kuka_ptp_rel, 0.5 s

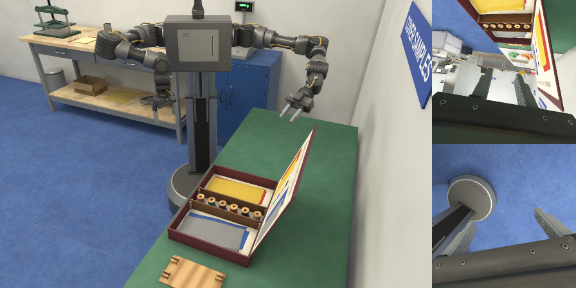R joints 100 23 -114 129 -69 -5 143, 391 -169 1003, -1 -1 -100, 77 -64 0, 110. L joints 85 67 -93 89 -24 21 75, 654 380 1134, 60 -64 -48, 73 68 0, 41. Torso joints 839. Base. Camera 1766 56 1752, -83 2 -56, 2 100 0

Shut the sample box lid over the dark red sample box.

L: PTP_REL {A1 -5.67, A2 0.43, A3 4.34, A4 -7.46, A5 12.39, A6 0.74, A7 12.97}
